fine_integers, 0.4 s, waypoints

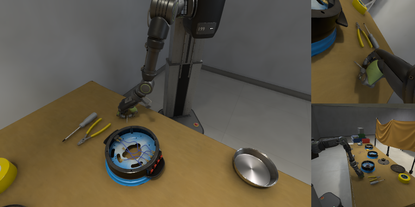R 350 -465 5, 0 0 -100, -9 -100 0, 7, tips 19 35 97, 21 66 97, 7 50 71, -12 46 64, -26 44 58. Camera 909 -435 579, -73 16 -66, 20 98 2
35018,-46455,526,-31363,1461,15,657,1881,3515,9731,2094,6582,9705,655,5001,7060,-1210,4608,6399,-2610,4393,5820

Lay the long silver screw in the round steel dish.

35029,-46515,-247,-31365,1461,1,701,1874,3499,9735,2123,6662,9739,654,5006,7127,-1208,4609,6411,-2602,4392,5749
